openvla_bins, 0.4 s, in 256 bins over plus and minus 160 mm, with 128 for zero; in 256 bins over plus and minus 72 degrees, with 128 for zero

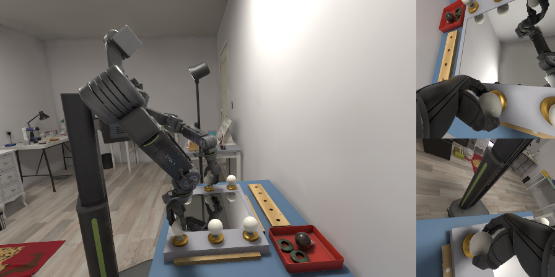R -98 292 644, 23 97 3, -65 13 74, 42, tips 11 10 105, 20 65 105, 5 65 105, -8 37 47, -18 35 43. L 6 215 1010, -29 79 55, -68 -57 46, 43, tips 13 -10 104, 20 -65 105, 4 -65 105, -8 -36 47, -18 -35 43. Base. Camera 506, -4 -98 -20

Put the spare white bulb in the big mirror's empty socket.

129 128 128 130 189 141 87 129 129 127 128 128 128 128 128 128 128 128 128 128 128 128 126 128 127 131 207 144 88 128 128 128 128 128 128 128 128 128 128 128 128 128 128 128 128 128 128
